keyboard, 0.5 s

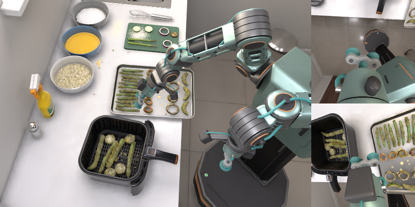R -20 990 640, -53 83 -15, 6 22 97, 40. L 231 769 321, -1 100 2, 29 -2 96, 40. Camera 1138, 4 84 54, 100 -5 0

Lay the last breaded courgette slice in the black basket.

R> d49 f17 w110 i6 e3 l3
